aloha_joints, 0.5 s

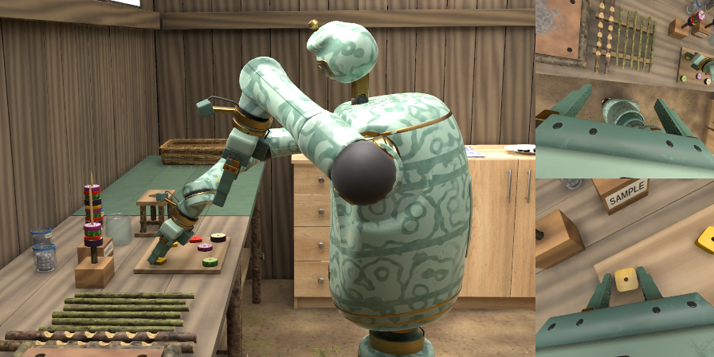R joints 91 37 -104 100 -162 81 68, 603 -198 35, 57 -13 -81, -22 -97 0, 44. L joints -9 96 59 139 -99 105 22, 350 286 327, 37 -23 -90, -8 -97 21, 110. Torso joints 272. Base. Camera 180 1533 586, 7 -98 -19, -100 -7 -1
[-0.157, 1.676, 1.029, 2.426, -1.735, 1.833, 0.386, 1.00, 1.580, 0.647, -1.813, 1.740, -2.835, 1.417, 1.193, 0.40, 0.272, 0.000, 0.000, 0.000]

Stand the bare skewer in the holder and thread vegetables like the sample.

[-0.157, 1.676, 1.029, 2.426, -1.735, 1.833, 0.386, 1.00, 1.579, 0.646, -1.811, 1.739, -2.834, 1.418, 1.192, 0.30, 0.272, 0.000, 0.000, 0.000]
